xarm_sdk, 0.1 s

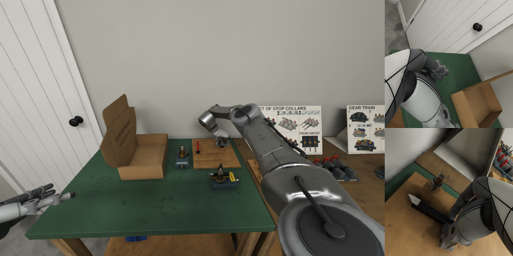R 643 -642 15, 0 -1 -100, -56 -83 0, 0, tips 18 43 122, 19 65 123, 7 47 77, -11 44 69. L 519 90 257, 43 -86 -29, -77 -51 37, 104, tips 9 10 133, 25 -112 135, 6 -113 135, -11 -113 131. Base. Camera 130 -53 573, 72 -50 -48, -57 -82 0
right.set_servo_cartesian([643.0, -641.6, 14.9, 179.8, -0.2, -34.2])
right.set_gripper_position(0)
right.move_thumb(18.4, 42.5, 121.8)
right.move_index(18.5, 65.0, 122.9)
right.move_middle(7.2, 46.6, 76.9)
right.move_ring(-11.1, 43.9, 68.6)
left.set_servo_cartesian([519.3, 90.0, 257.4, 127.5, -61.9, -7.6])
left.set_gripper_position(850)
left.move_thumb(8.8, 9.9, 133.1)
left.move_index(24.9, -112.5, 134.8)
left.move_middle(6.5, -112.5, 135.3)
left.move_ring(-11.4, -113.2, 131.3)
base.move(0.0, 0.0, 0.0)

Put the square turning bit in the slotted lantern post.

right.set_servo_cartesian([643.4, -640.6, 16.3, 179.9, -0.1, -34.1])
right.move_thumb(21.1, 64.1, 111.2)
right.move_index(23.5, 42.5, 110.5)
right.move_middle(7.2, 46.6, 73.9)
right.move_ring(-11.1, 43.9, 65.6)
left.set_servo_cartesian([519.2, 89.8, 257.6, 127.5, -62.0, -7.6])
base.move(-0.1, 0.1, 0.0)
